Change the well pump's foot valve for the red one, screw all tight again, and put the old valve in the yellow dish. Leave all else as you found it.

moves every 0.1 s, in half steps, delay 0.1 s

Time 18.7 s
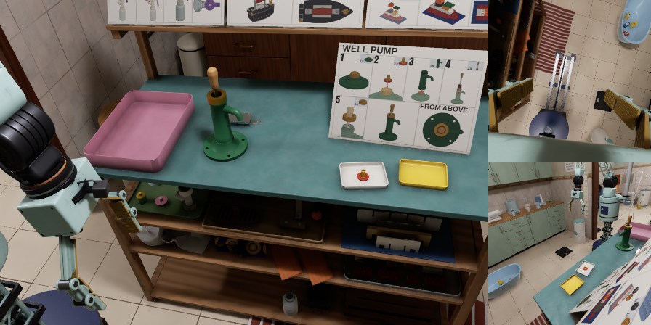C542 R416681377520598492482496402176e359488399

hold
B505500500
B517500500
B532500499
B546500499
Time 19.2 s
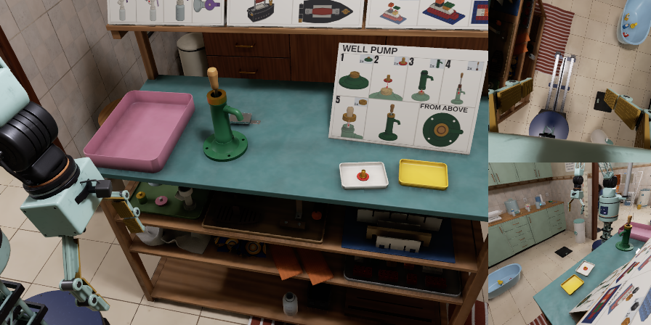C542 R420680376521598492482496402176e362488398

B552500499
B551499499
B543499499
B530500499
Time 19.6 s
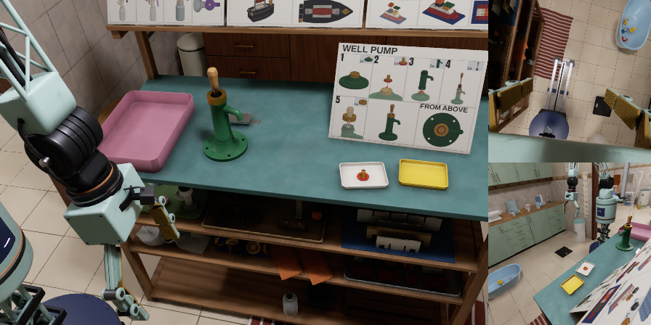C542 R440681370520598492482496402176e381488393

hold
hold
hold
hold
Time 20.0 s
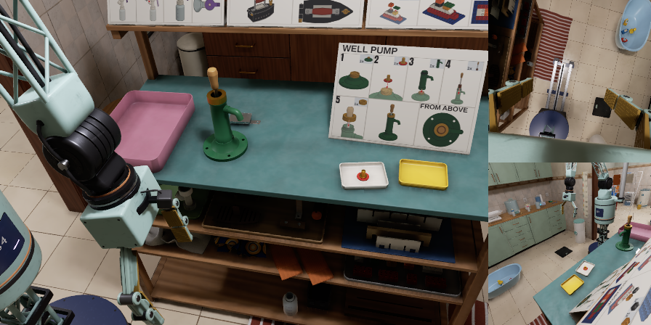C542 R445680369519598492482496402176e388488390

hold
hold
hold
hold
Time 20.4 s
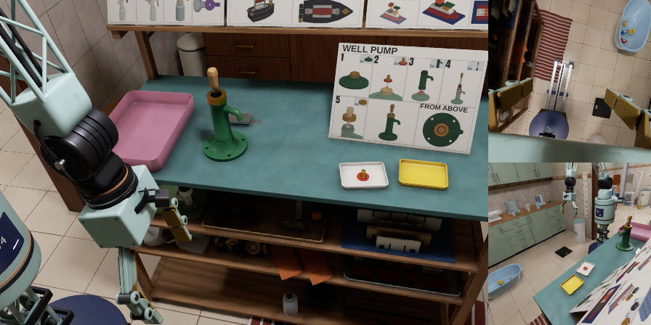C542 R445681369520598492482496402176e388488391

hold
hold
R503500521499494502460
R504502548501488503460
R508502582501480506460
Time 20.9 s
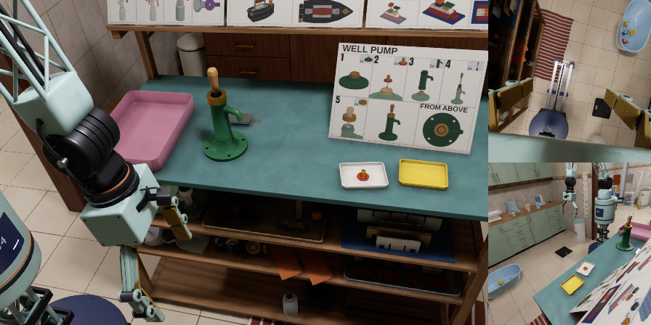C542 R445681371519598493484496401176e388488391

R509502602500474507460
R512504620499468509460
R512504635501462510465
R512506638502462511500
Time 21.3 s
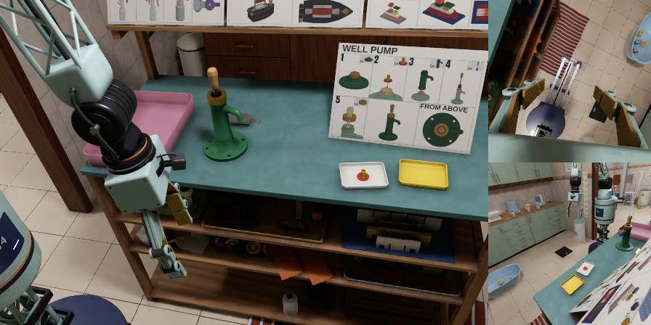C542 R447681393515599495506494400123e391488403

R511506639502460511500
R513506640502458511500
R514504639503456509500
R512504638503456509500
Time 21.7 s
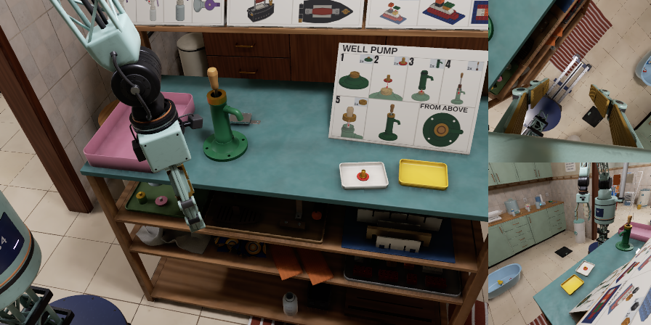C542 R450682420509600497533494406110e395489421

R511504639503456509500
R511504639503458509500
R512504638504458508500
R513506636506460506500
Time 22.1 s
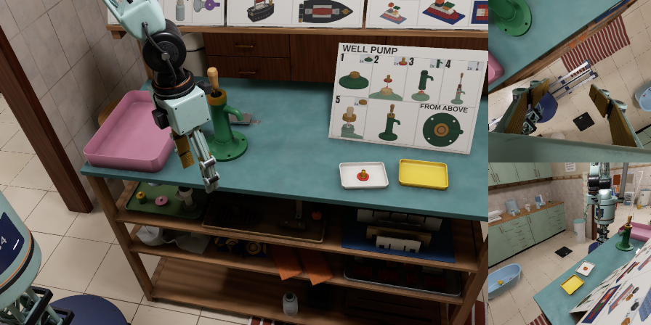C542 R453683448503600497560496420110e398492440

R512506638506460506500
R512506638507462504500
R512504635505466503500
R511504625506472502500
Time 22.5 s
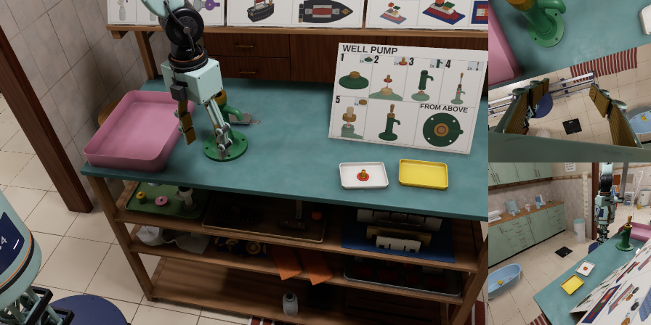C542 R455684476500600498580499440110e399496457

R511504610506476499500
R509502580506482499500
R504502553506488499500
R502502526
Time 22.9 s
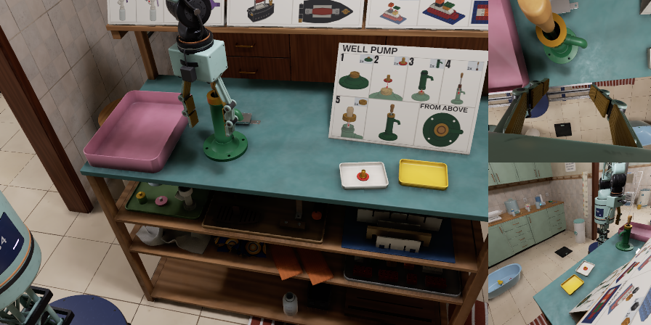C542 R457684496500600497588499453110e399500470

hold
hold
hold
R496522543503498499500
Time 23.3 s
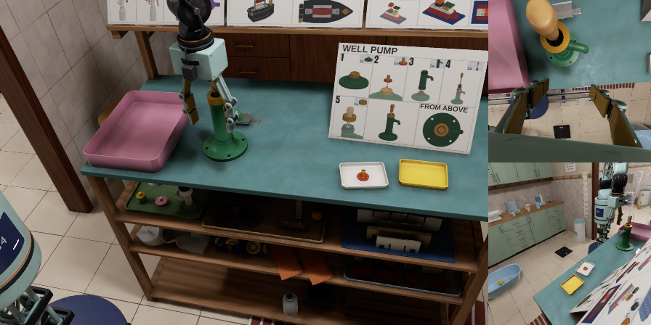C542 R457684498500600499589500454110e399501471

R490542584504498501500
R482554610
R481544602501498498500
R494524575
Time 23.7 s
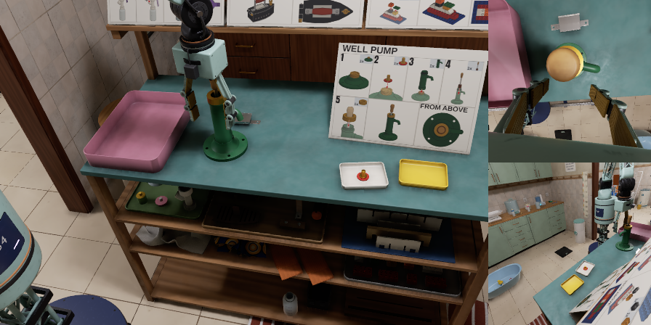C542 R455692514499600500589501455110e401507481

R513510549
R523500530
R524500533504492501500
R518500527503464499500
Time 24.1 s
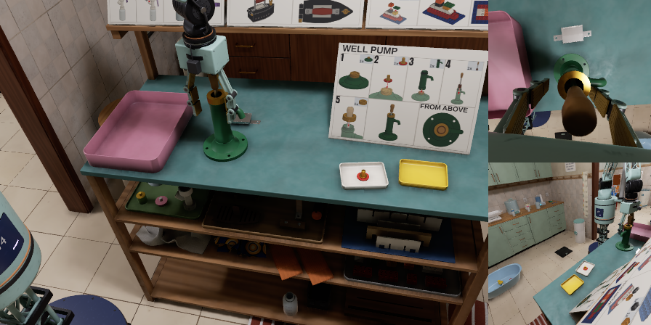C542 R457694523500600500589500455109e401511489

R512498510503432499500
R506496502503414499500
R506496502501412498500
R503498502501414498500
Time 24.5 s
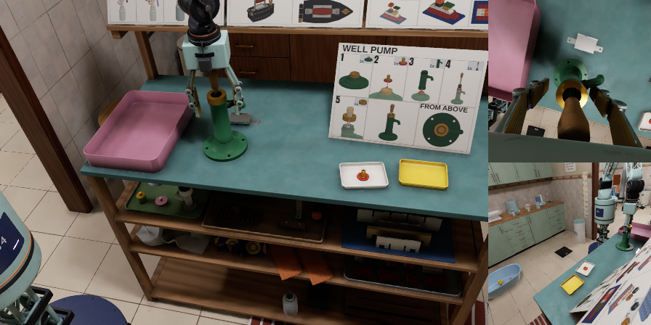C542 R459694526500600501600500500110e402513489

R502498501501414498500
R502498501501414498500
R501498503498414499500
R499498502498414499500
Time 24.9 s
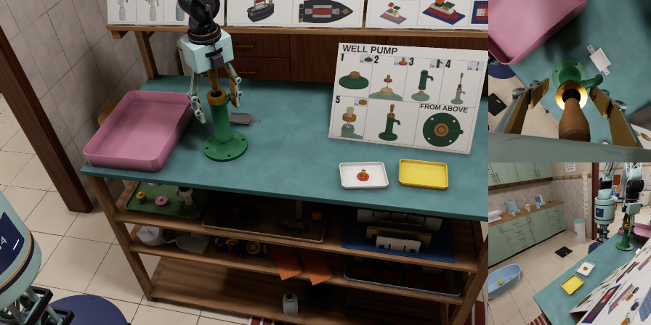C542 R460694526500600502581499558110e402512489

R499498502498414499500
R487498501501424498500
R448496509501456498500
R412496502
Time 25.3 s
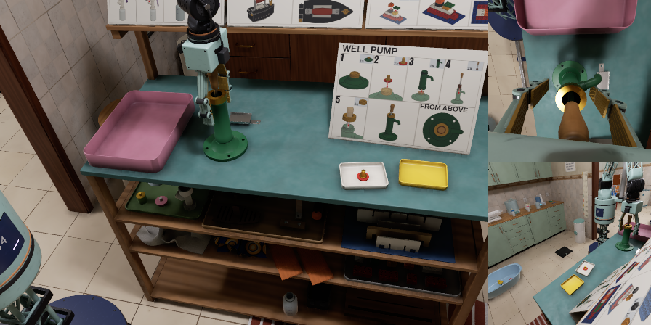C542 R458694527500600502537499593110e402512489

R398498473498500499500
R412500437
R438500409
R467500397
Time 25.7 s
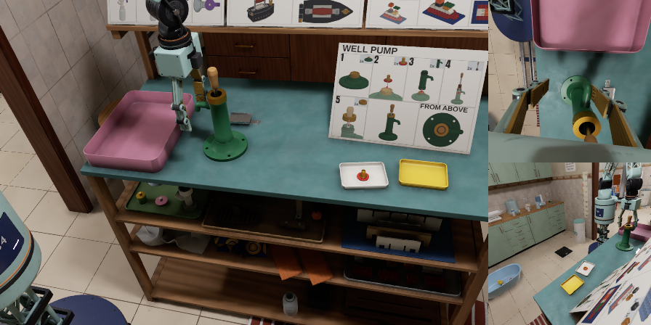C542 R439693520502600502535498594110e393505489

R504500392
R539500401
R572500423
R593500449
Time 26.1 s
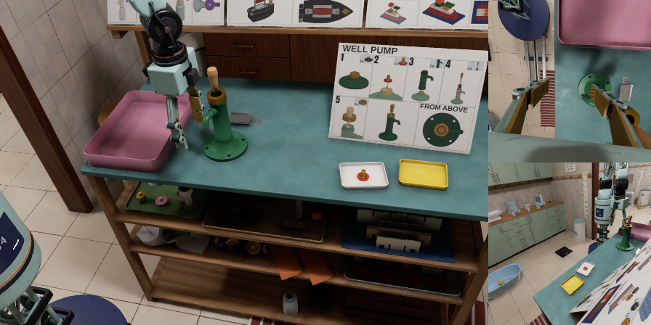C542 R442693499501600503535497594110e396501476

R607500475
R608500504
R595500541
R576500577
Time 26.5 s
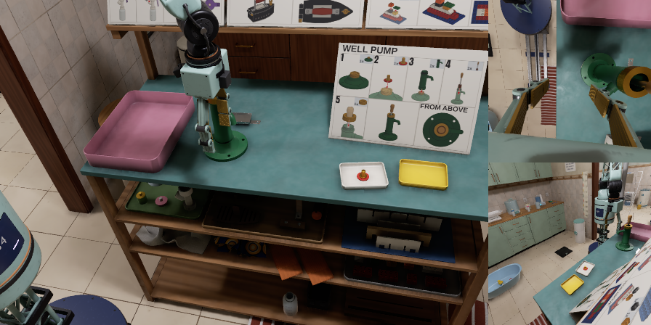C542 R463693496498600502535499594109e406507470

R550500602
R521500610
R479498604
R442498591
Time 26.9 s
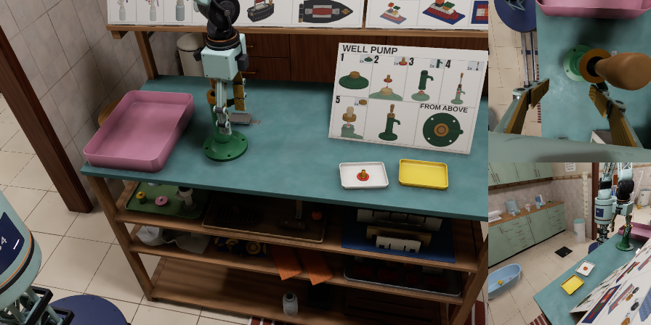C542 R471693515498600500535500594109e409514480

R414498568
R400498542
R392498511
R395498481
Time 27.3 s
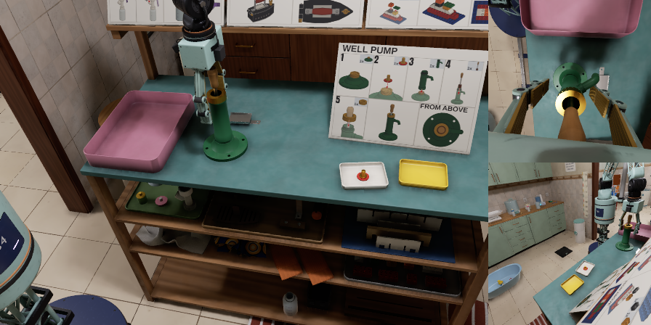C542 R454692528501600500535499594110e399511490

R410500443
R436500412
R466500391
R496500390
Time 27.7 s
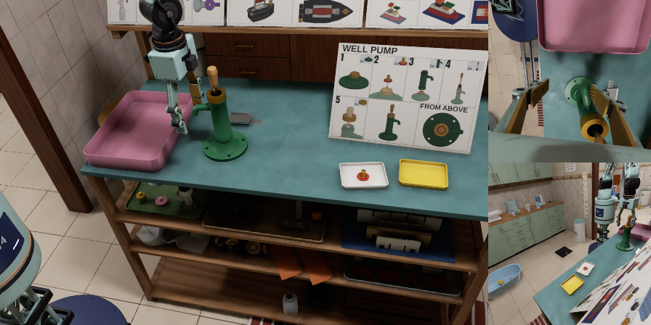C542 R437693515502600502535498594110e392503487

R538500403
R571502422
R594500445
R604500470
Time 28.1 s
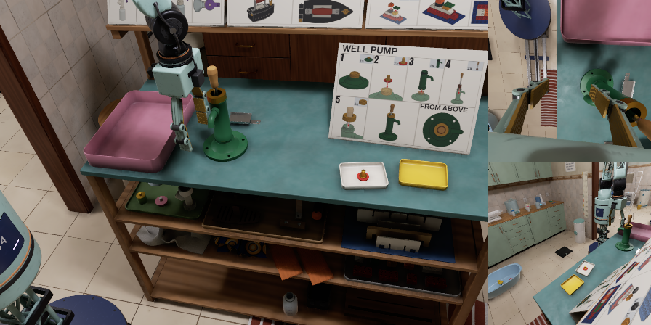C542 R446692497500600503535497594110e398501474

R608500504
R600500537
R580500572
R553498595
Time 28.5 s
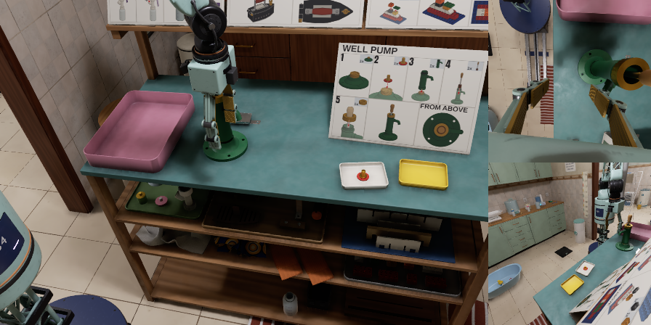C542 R466692499498600502535499594109e407508471

R521500610
R488500609
R448498590
R419498569
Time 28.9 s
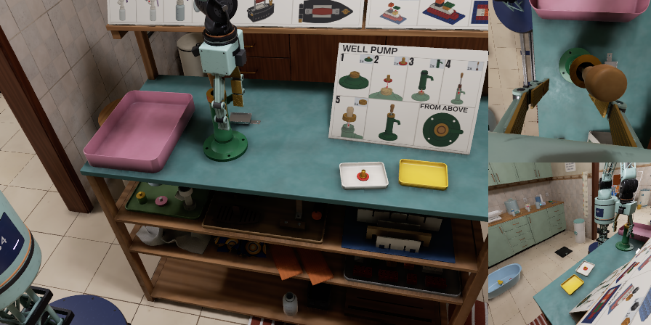C542 R469692520499600500535501594109e407514483

R398498545
R395498522
R397498482
R409498445
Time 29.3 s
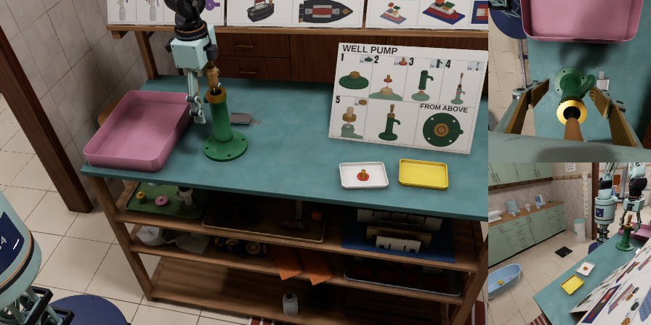C542 R449692528502600500535499594110e397509491

R432500414
R459500399
R493500390
R529500397
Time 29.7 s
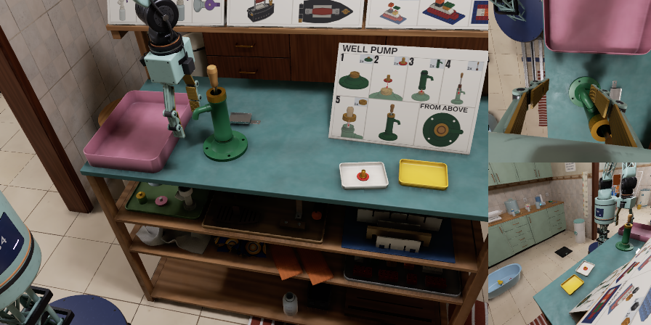C542 R437692510503600502535497594110e392501484

R566500419
R591500442
R607500468
R610500493
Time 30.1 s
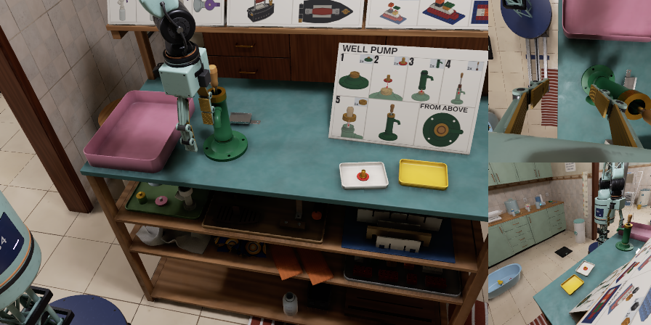C542 R450692495500600502535498594110e400501472

R599500532
R581500563
R554500574
R533500567
